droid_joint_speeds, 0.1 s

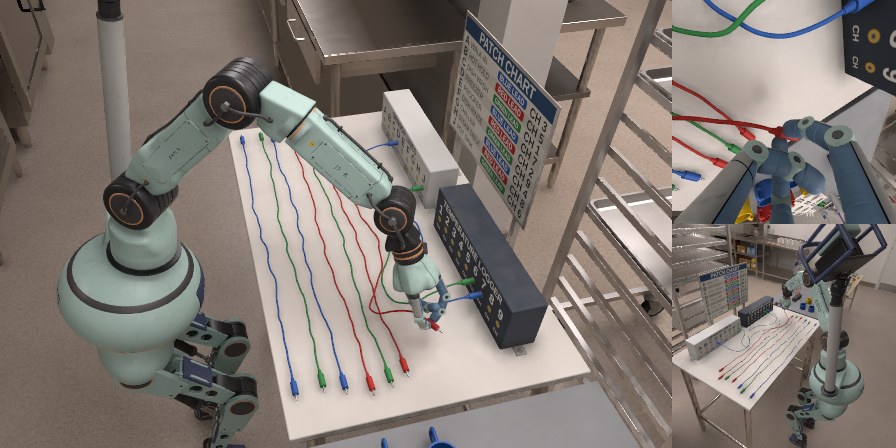R joints 33 28 91 -11 30 35, 493 -378 83, 23 -37 -90, 48 -76 43, 17, tips 0 28 100, 11 1 142, -11 1 143. Torso joints 222. Base. Camera 131 -1050 1037, 18 71 -68, 97 -24 0

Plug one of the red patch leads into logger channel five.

[-0.06, -0.12, 0.19, 0.59, -0.19, -1.14, 0.99, 0.000, 0.000, 0.000, 0.000, 0.000, 0.000, 0.000, 0.000, 0.000, 0.000, 0.000, 0.000, 0.00]
